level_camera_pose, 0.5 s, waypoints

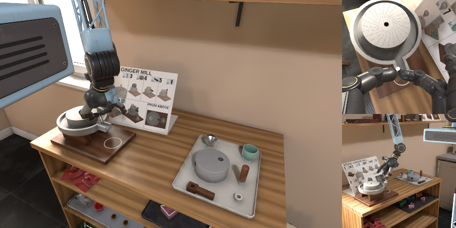R -278 428 700, -28 87 40, 75 -6 66, 4, tips 0 -17 158, 30 97 176, 0 11 160, -30 95 176. Camera 596, 1 51 86, 100 -2 0
R430607425472587540575494566004t500500500i500500500m500500500r500500500

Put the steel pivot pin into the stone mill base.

R410596438474555579595499532000t500505498m500492496r500500499
